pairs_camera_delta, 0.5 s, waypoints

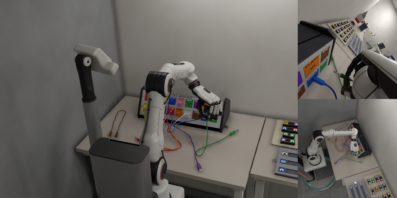R 314 114 1912, -1 97 25, 92 11 -38, 0, tips 25 52 155, 27 79 157, 9 63 95, -14 59 85, -31 57 77. Base. Camera 1178, -7 -87 -50

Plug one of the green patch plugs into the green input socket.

position x=+3 y=-1 z=+7 rotation rx=-0.3 ry=-0.5 rz=+0.9 thumb thumb_x=+1 thumb_y=+13 thumb_z=-6 index index_x=+1 index_y=-13 index_z=-7 middle middle_x=+0 middle_y=+1 middle_z=-6 ring ring_x=+0 ring_y=+3 ring_z=-5 little little_x=+0 little_y=+1 little_z=-4 | base forward=+0 left=+0 turn_left=+0.0
